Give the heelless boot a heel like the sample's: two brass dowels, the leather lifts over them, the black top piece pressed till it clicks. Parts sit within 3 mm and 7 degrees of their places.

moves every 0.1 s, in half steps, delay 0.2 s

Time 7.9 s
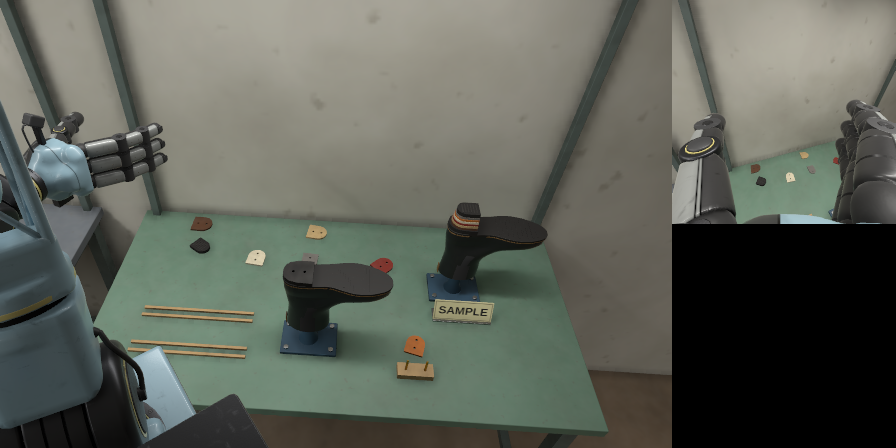C544 R404635446541507591591500459152t500408676i530590678m500590678r470590678e408522361

Ri500501500r500501500
Ri500507497r500507497
Ri500517491r500517491
Ri500522487r500522487
Ri500517490r500517490
Ri500515489r500515489
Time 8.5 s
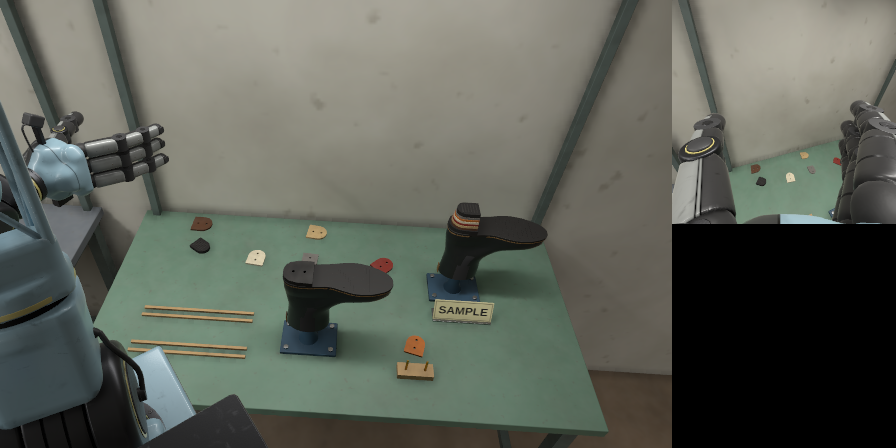C544 R404635446541507591591500459152t500408676i530598675m500590678r470598675e408522361

Ri500511491r500511491
Ri500509493r500509493
Ri500504497r500504497
R502500500t500502500i500503498m500498500r500503498
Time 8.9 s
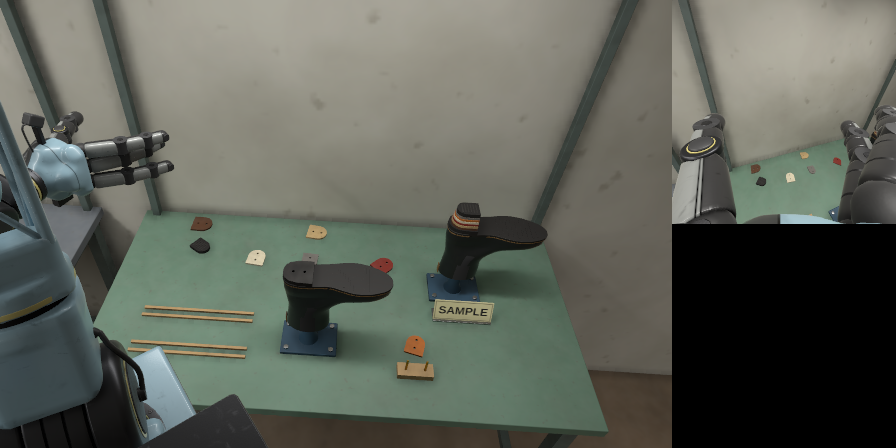C544 R404635446541507591591500459152t500407676i530619661m500590678r470619661e408522361

R506508499494506501500t500506500m500495500
R514520497489510505500t500508500m500492500
R523542495483514508500t500510500m500491500
R535566490477518509500t500510499m500490499
